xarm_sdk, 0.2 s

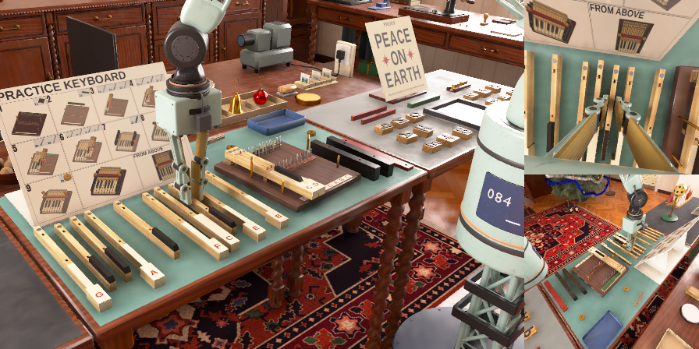R 647 -496 38, 0 0 -100, -100 0 0, 18. Base. Camera 1239 386 624, -60 -66 -45, -75 66 3
arm.set_servo_cartesian([646.8, -496.2, 37.8, 180.0, 0.0, -90.1])
arm.set_gripper_position(89)
base.move(0.0, 0.0, 0.0)

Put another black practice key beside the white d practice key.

arm.set_servo_cartesian([646.9, -496.3, 37.8, 180.0, 0.0, -90.1])
arm.set_gripper_position(0)
base.move(-0.1, 0.0, 0.0)
